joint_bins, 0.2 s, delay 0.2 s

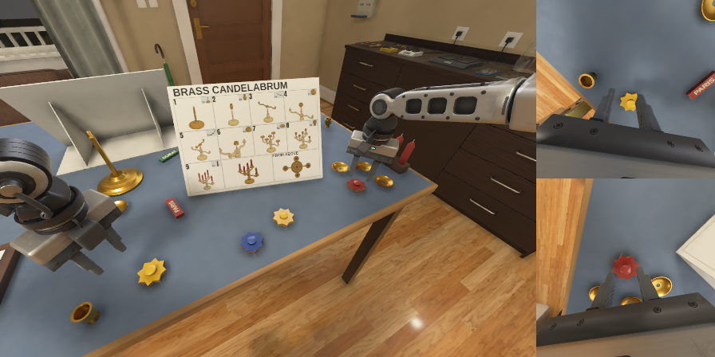R joints 104 49 -125 75 106 -69 58, 516 -362 54, 0 0 -100, 61 79 0, 37. L joints 85 65 -91 125 -95 87 117, 356 245 85, 0 0 -100, 84 -55 0, 37. Torso joints 368. Base. Camera 122 -15 447, 73 -13 -67, -18 -98 0

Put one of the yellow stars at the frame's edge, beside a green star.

128 128 128 128 128 128 128 86 122 119 125 127 120 124 137 86 128 128 128 128
